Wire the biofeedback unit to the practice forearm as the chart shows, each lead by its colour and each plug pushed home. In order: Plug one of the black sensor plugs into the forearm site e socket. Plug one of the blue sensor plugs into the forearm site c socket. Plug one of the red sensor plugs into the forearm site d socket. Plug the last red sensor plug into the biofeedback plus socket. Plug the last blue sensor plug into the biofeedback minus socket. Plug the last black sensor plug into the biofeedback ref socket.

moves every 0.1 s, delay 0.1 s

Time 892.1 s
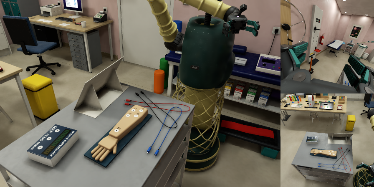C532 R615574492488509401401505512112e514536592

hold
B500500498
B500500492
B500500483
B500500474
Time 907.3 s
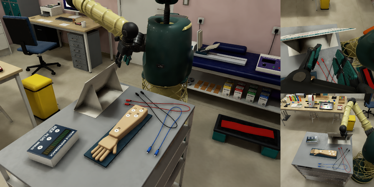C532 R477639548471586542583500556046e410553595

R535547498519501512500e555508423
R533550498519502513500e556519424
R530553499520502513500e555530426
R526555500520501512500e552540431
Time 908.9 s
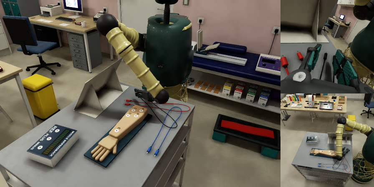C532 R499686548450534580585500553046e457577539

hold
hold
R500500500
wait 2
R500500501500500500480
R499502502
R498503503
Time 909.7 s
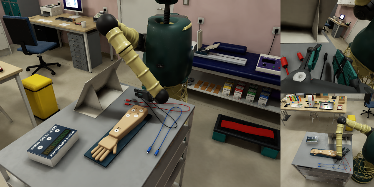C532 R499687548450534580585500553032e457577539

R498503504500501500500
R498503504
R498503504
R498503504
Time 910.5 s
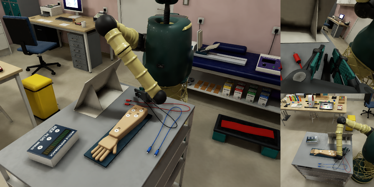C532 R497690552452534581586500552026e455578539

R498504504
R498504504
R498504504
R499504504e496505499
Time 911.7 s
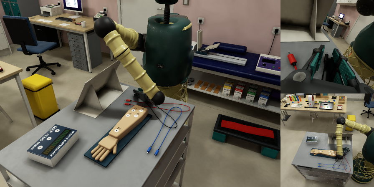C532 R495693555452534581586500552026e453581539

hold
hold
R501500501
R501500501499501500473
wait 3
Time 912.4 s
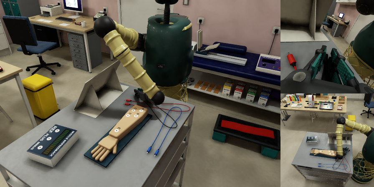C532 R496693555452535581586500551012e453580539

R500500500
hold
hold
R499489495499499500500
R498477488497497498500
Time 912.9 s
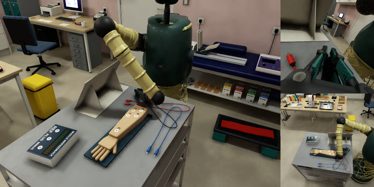C532 R495693555452535581586500551012e453579540

R496467477492491494500e492471521
R493464467487485490500e486467527
R492466462484482487500e481468530
R491471460483481486500e476474530
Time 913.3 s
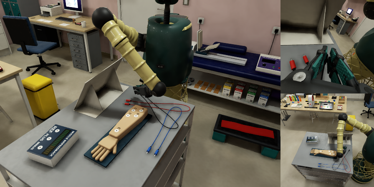C532 R493679543446551566577499564012e447565551

R489476459484481485500e471483529
R488479458486481483500e465490529
R487481457487480482500e460497528
R487483456488480481500e457504527
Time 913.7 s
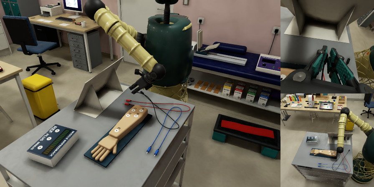C532 R488669525447576537556499583012e433561563

R486485454489480480500e455511526
R485487453491481479500e454519523
R484489452493481479500e455525519
R484491450494480478500e458531515
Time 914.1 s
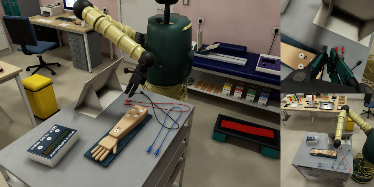C532 R482662505466593512530499595012e414568572

R484493449495481478500e463536510
R484495449496481478500e469539504
R484499449498481478500e476541496
R484502449500482478500e484542488
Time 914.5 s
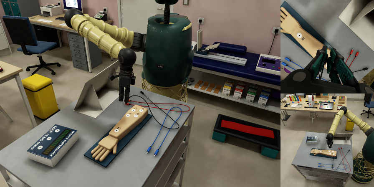C532 R475659483496600501501499600012e401584573

R485506449502483479500e493543481
R486509451502483481500e501542475
R488514458502486484500e506537474
R491517467502490488500e508532477
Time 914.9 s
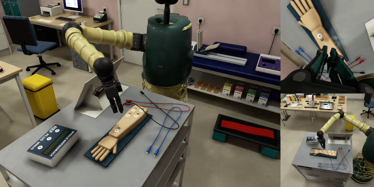C532 R469661462525597508475499597012e401601564

R494518480502495494500
R497515490501498497500
R499509497
R500504499
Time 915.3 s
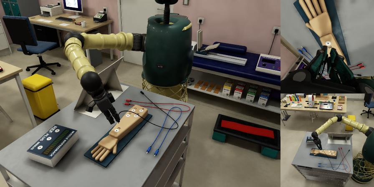C532 R466668454533594512468499595012e403607559

hold
hold
R500500500
hold
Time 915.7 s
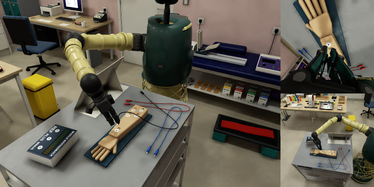C532 R466668454533594512468499595012e403607559

hold
R499501500
R498503499
R497504499
R497505499
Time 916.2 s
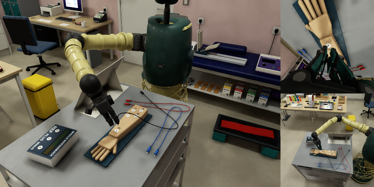C532 R465669454533594512468499595012e403608559

R497505499
R497504499
R498504499
R498505500
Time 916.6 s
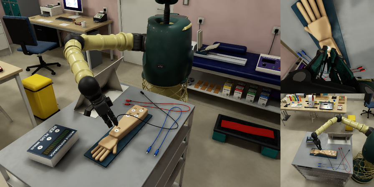C532 R464671453533594512468499595012e403609559

R499505500
R499505500
R499505500
R500505500
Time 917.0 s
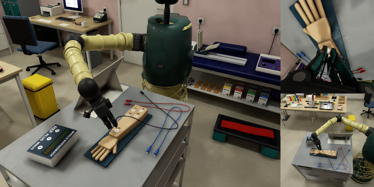C532 R463674453533594512468499595012e402610559

R501505500
R501505500
R500505500
R500504500
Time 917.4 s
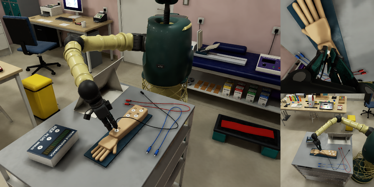C532 R463676453533594512468499595012e402611559

R500504500
R501505500
R500507500
R500507500
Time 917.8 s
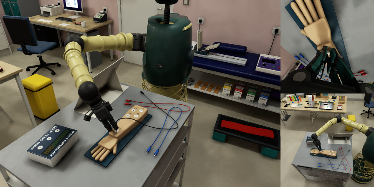C532 R463678453533593512468499595012e402611558

R500507500
R500507500
R500509500e499505500
R500510500e499506499
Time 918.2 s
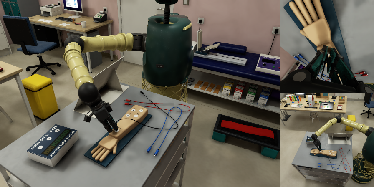C532 R463679453534593512468499595012e402612558

R500510500e499505500
hold
hold
hold
R501503500500500502514
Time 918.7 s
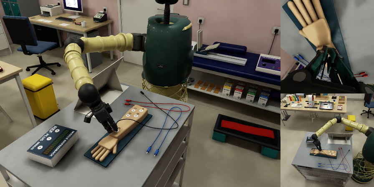C532 R463680453534593512468499595012e402614558

R501501500500500502515
R501499500
R501495500
R501486501
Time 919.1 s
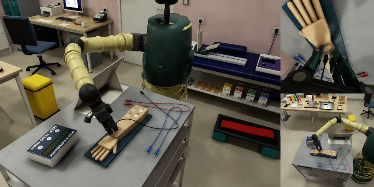C532 R463680453533594512468499595027e402613558

R502476500499499501500
R509465498498497506500e510479497
R519460496496494511500
R529471494493491517500
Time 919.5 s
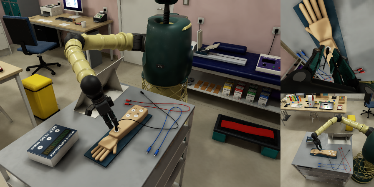C532 R467666452525596510464500593027e406604557

R534485493491489522500
R535496493489488523500e534470485
R535500493487488522500e532473488
R535503495486488521500e532474489
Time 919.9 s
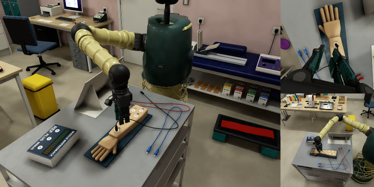C532 R481663449492600496449500586027e420590552

R534505496486488521500e533475490
R534508496485488521500e533478491
R533511496483487520500e534480491
R531513497483487518500e533482492
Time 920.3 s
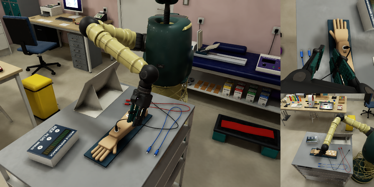C532 R495666447466589470434500575027e435580547

R530514498482488517500e534485491
R529517498481488517500e535490489
R527520498480488516500e535495488
R523523498480488515500e534501486
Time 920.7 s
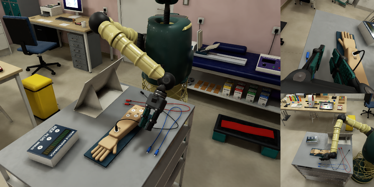C532 R507673446454566441421500561027e450576543

R520524498480488514500e532507484
R515524498482489511500e526511485
R510522498486492508500e520513487
R505518499491495505500e513513490
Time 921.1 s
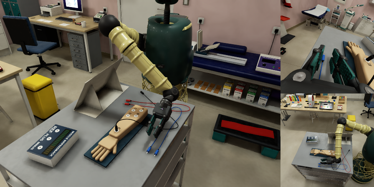C532 R514683445456540420412500548027e462580537

R501513499495497503500e506510493
R500508499
R500504499499500500500
hold
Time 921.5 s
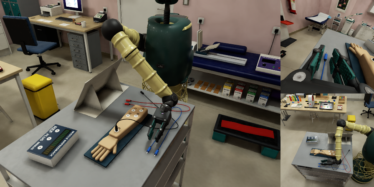C532 R514686444457535417411500546027e463583535

hold
hold
R497504496
R495509491500501500500
R494512488
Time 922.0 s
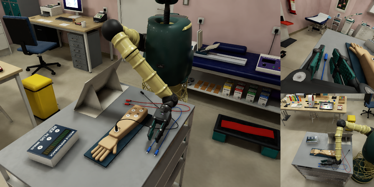C532 R514688443457535417411500546027e464584534

R495512489
R495510492e498511496
R496508494e497509497
R496506495e499507497
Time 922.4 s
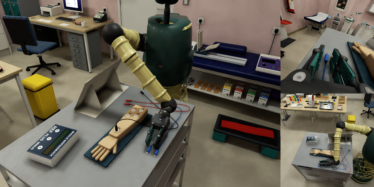C532 R511693439456535417412500547027e463589532

R497505496e500505498
R499504498e500505498
R499504499
hold
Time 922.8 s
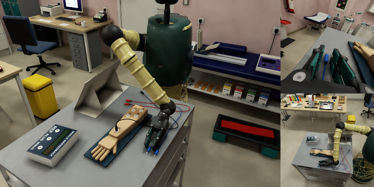C532 R510694437456534417412500547027e463590531

R499504499500500500473
hold
hold
R501504499
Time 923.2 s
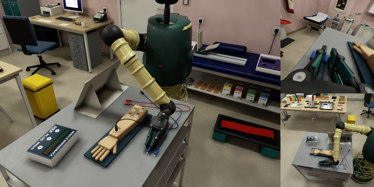C532 R510694438455534417412500547012e464590531

hold
hold
R500492501502502498500
R500480504505504496500
R498470510510510494500e490479512
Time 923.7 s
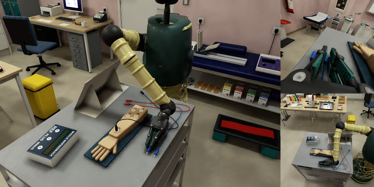C532 R510692438454536419413500549012e463586533

R496467515514516491500e486481513
R495470516516519487500e483484513
R494472517516519486500e483489511
R492474520516519485500e480493510
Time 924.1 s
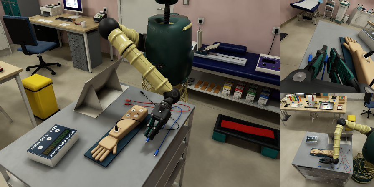C532 R508679444446558440426501568012e456580538

R490477522515520484500e477497510
R490480523513520482500e473500511
R489481524511520482500e470502512
R487482527510520481500e466503514
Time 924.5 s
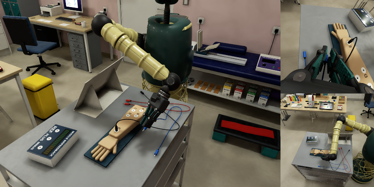C532 R504669454450581469449502586012e444579543

R487484528509520480500e462505516
R486487529508519480500e458508519
R486489530506519480500e455510522
R486490531504520479500
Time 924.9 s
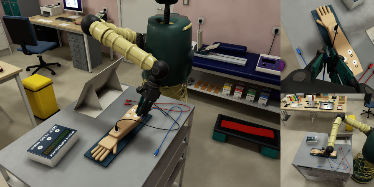C532 R499663466470595491476502597012e427581552

R486492533503520478500
R485495535502520478500
R485497536500520478500e445519542
R485501536498519478500e445523547
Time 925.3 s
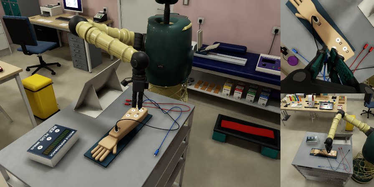C532 R493660480500600497506503600012e405587567

R486506536497519479500e448525550
R488511531496516482500e457525545
R491514524496512486500e466523538
R494515515498508492500e479518523
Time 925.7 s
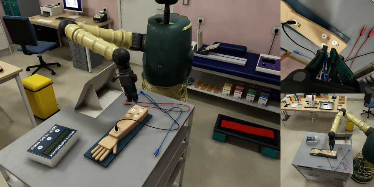C532 R487663494526596488532503595012e386597586

R496514508500504496500
R499509503
R499504500
R500501500
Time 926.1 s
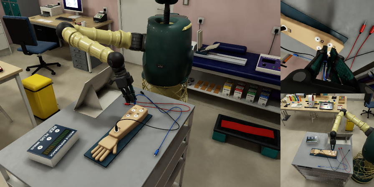C532 R486668497531594486537502593012e383600589

hold
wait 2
R500501501
R499503502
R498504502
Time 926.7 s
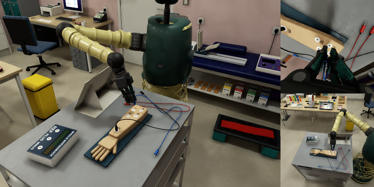C532 R486669497531594486537502593012e383600589

R498504502501500499500
R498504503
R498505503
R499505502501500500500
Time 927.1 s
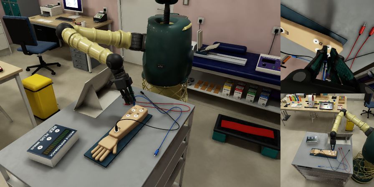C532 R484671498531594486537501593012e382601590

R499504502
R499504502501500500500
R499505502501500500500
R499506501
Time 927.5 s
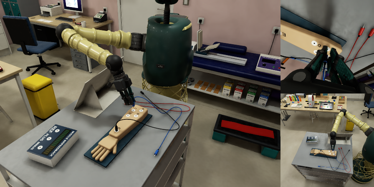C532 R484673499532594488537500593012e381602590

R500506500501500499500
R500505500
R500505501
R500505501
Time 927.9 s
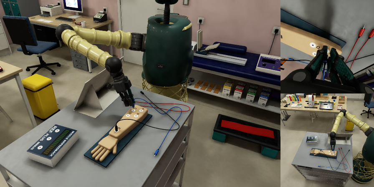C532 R483675499532594489537498593012e381603590

R501505500
R501505500
R501505500
R500506500
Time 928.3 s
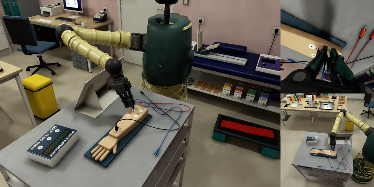C532 R483677499533594488538498593012e381604590

R500507500e500505498
R501507501e500506497
R501506501
R501507501
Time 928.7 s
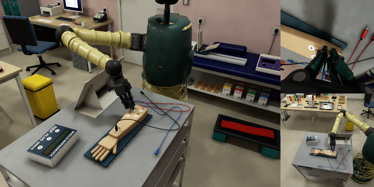C532 R483679499533594488538499593012e381606590

R501509501501500501500
R501510501
R501509501
hold
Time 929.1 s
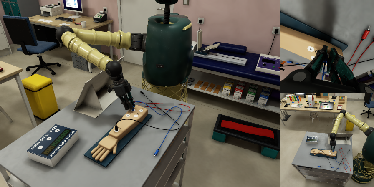C532 R483680499533594488538499593012e380606590

hold
R501504501502500501515
R501501500
R501498500
